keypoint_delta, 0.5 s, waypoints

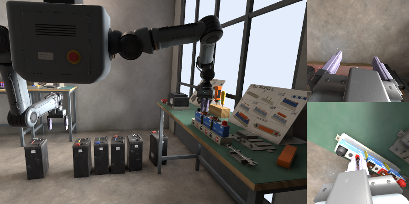R 315 239 1078, 0 100 0, 82 0 -58, 12. L -628 424 1188, 0 100 0, 100 0 6, 94. Base. Camera 1175, 1 19 98, 100 -3 0

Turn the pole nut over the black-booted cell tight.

R504501496520500501476500499 L500500500 B500500500
